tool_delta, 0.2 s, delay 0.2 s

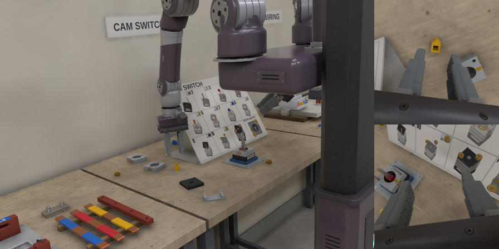R 255 310 1348, -74 67 5, 6 0 100, 66. L -72 397 1193, 0 100 0, -97 0 -25, 32. Base. Camera 466, -2 25 97, 100 8 0

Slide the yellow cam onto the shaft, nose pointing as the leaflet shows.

R500500500 L499499527500500494500 B500500500
